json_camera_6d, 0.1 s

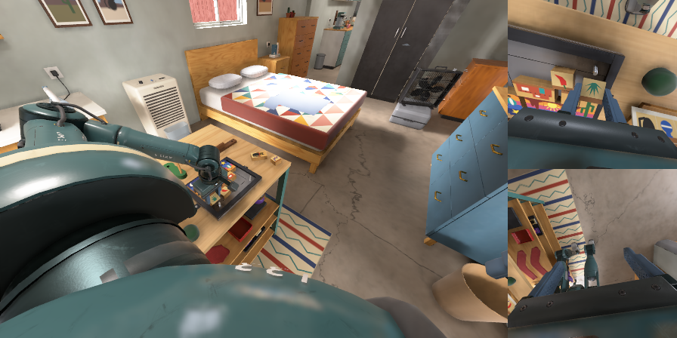R 375 160 199, 0 72 69, 77 44 -46, 110. L -154 103 634, -13 63 76, -63 54 -56, 39. Base. Head 39 44. Camera 572, 0 -72 -69
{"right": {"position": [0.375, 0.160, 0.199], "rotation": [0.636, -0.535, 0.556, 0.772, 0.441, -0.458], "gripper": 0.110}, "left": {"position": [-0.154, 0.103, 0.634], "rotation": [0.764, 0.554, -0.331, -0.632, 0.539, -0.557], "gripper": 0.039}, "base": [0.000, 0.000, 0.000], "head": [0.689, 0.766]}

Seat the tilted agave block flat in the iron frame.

{"right": {"position": [0.374, 0.160, 0.199], "rotation": [0.636, -0.535, 0.556, 0.772, 0.441, -0.458], "gripper": 0.110}, "left": {"position": [-0.155, 0.095, 0.629], "rotation": [0.769, 0.459, -0.445, -0.639, 0.534, -0.554], "gripper": 0.029}, "base": [0.000, 0.000, 0.000], "head": [0.689, 0.766]}
